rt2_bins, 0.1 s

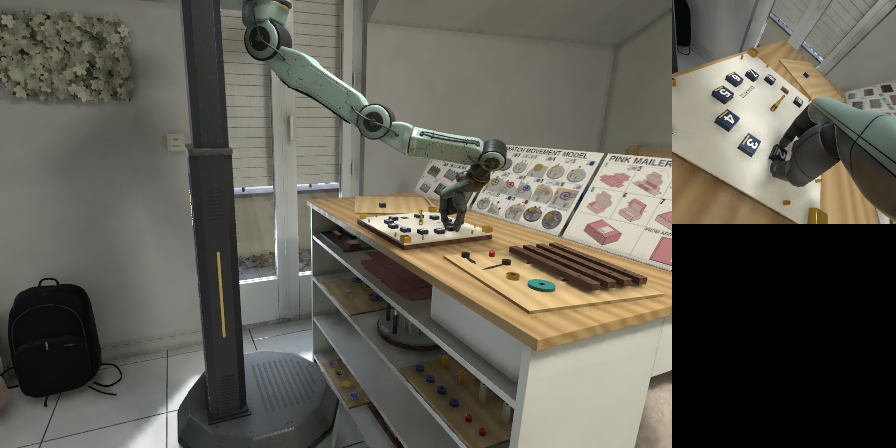R 587 -279 44, 0 2 -100, -3 100 2, 16, tips 19 32 148, 21 79 150, 8 54 76, -13 52 67. Base. Camera -206 -1314 371, 35 90 -25, 93 -36 0

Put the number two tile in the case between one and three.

0 128 128 128 128 128 128 198 128 128 128 128 128 128 128 128 131 128 127 130 128 128 128
